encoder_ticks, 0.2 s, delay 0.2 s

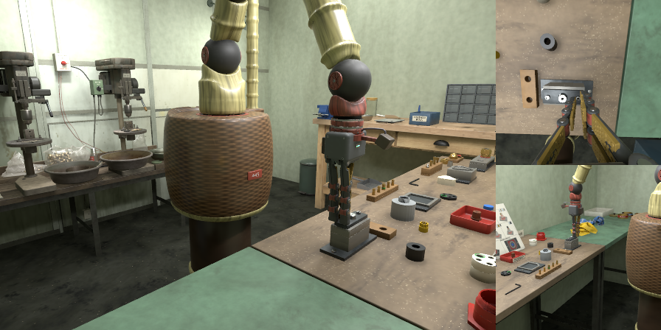R joints 10 27 39 86 0 28 162, 589 -94 906, 1 0 -100, 14 -99 0, 9. Torso joints 341. Base. Camera 963 -682 1174, -74 63 -23, 65 76 -1
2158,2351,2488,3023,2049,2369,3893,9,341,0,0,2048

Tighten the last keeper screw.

2161,2358,2485,3014,2044,2379,3368,24,341,0,0,2048
